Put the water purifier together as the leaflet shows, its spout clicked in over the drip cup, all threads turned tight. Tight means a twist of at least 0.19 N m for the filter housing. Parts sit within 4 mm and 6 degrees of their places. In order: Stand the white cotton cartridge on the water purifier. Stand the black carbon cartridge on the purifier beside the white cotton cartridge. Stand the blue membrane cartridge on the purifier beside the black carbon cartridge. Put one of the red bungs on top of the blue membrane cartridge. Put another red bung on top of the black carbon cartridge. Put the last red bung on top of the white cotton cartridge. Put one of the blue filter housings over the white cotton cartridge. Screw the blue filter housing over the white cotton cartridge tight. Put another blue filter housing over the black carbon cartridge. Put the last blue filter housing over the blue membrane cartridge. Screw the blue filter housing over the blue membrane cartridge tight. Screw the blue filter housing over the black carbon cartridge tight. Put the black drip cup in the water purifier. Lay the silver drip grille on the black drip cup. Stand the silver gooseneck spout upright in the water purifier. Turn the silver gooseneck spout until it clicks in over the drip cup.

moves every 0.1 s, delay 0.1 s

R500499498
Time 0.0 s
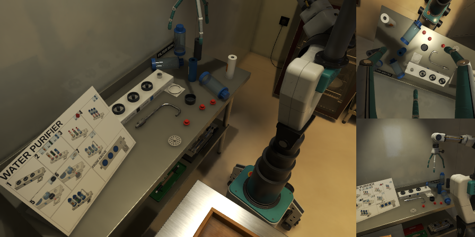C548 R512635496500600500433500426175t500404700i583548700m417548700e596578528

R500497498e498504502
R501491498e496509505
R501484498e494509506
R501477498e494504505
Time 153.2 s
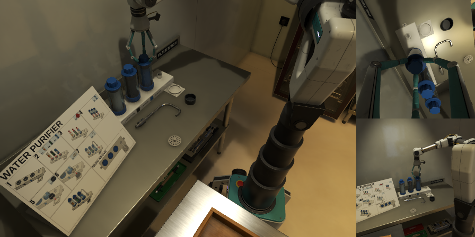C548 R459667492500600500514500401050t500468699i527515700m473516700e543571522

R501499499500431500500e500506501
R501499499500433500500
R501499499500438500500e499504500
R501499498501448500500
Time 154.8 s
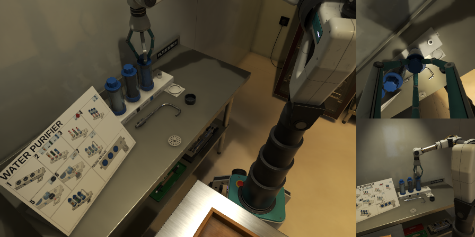C548 R459667492500600500595500470037t500475700i522512700m479513700e543573523

R501499499500561501500t500524492i471485488m527483489e499496499
R501499499500566500500t500524492i471485488m527482489
R501498499500568500500t500523492i471483488m527481488
R501498498500569500500m528481488e498497498
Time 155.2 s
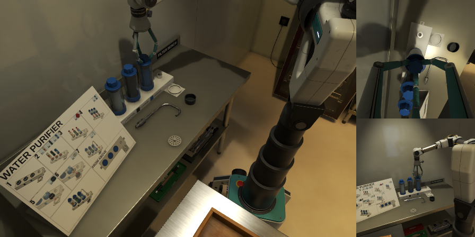C548 R459667492500600500551500414033t500477699i519512699m480513699e544572522

R501498499500569500500m528480488
R501498499500569500500e498493497
R501498499500569500500
R501498499501569500500
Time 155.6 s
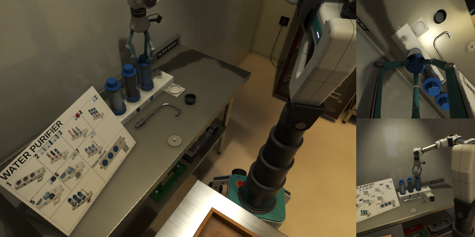C548 R459667492500600500471500404033t500477698i519512699m480513699e543571522

R501498499500569500500e498497498
R501498499500569500500
R501498499500569500500e499496498
R501498499500568500500i471482487m527479487
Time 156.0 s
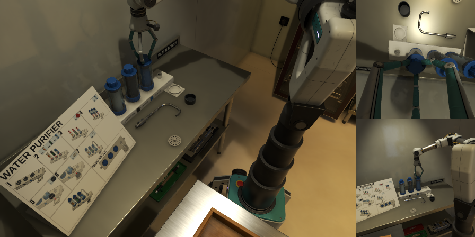C548 R459668492500600500409500458033t500477698i519512699m480513699e543569521

R501498499500568500500e499493497
R502498499500569500500
R502498499501569500500
R502498498501569500500e498496497
